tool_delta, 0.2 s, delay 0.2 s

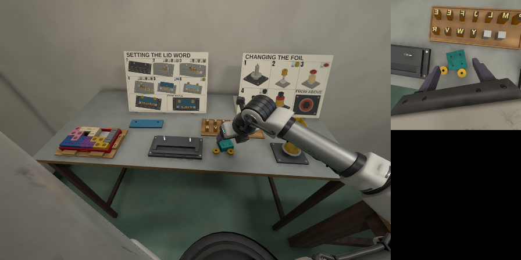R 131 430 404, -11 89 44, 97 0 26, 76. Base. Camera 509, 0 70 72, 100 0 0

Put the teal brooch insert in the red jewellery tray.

R503501526500500500491 B500500500
